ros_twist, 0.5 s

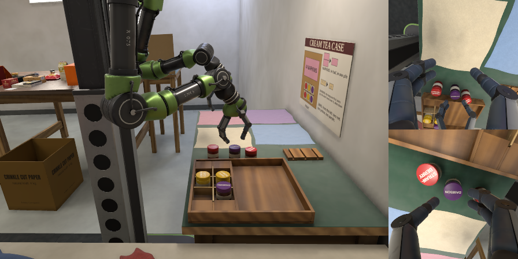R 370 -15 93, 0 0 -100, -94 -33 0, 50, tips 0 -34 145, 12 33 146, -12 33 146. L 330 169 162, 0 0 -100, 100 8 0, 61, tips 0 40 145, 12 -39 146, -12 -39 146. Base. Camera 279 -957 487, -6 93 -35, 100 5 -5

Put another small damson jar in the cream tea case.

right_twist: {linear: {x: 0.001, y: -0.002, z: -0.061}, angular: {x: 0.00, y: 0.00, z: 0.00}}
right_gripper: {position: 0.051}
right_thumb: {thumb_x: 0.000, thumb_y: 0.000, thumb_z: 0.000}
right_index: {index_x: 0.000, index_y: 0.000, index_z: 0.000}
right_middle: {middle_x: 0.000, middle_y: 0.000, middle_z: 0.000}
left_twist: {linear: {x: 0.000, y: 0.000, z: 0.000}, angular: {x: 0.00, y: 0.00, z: 0.00}}
left_gripper: {position: 0.061}
left_thumb: {thumb_x: 0.000, thumb_y: 0.000, thumb_z: 0.000}
left_index: {index_x: 0.000, index_y: 0.000, index_z: 0.000}
left_middle: {middle_x: 0.000, middle_y: 0.000, middle_z: 0.000}
cmd_vel: {linear: {x: 0.000, y: 0.000}, angular: {z: 0.000}}
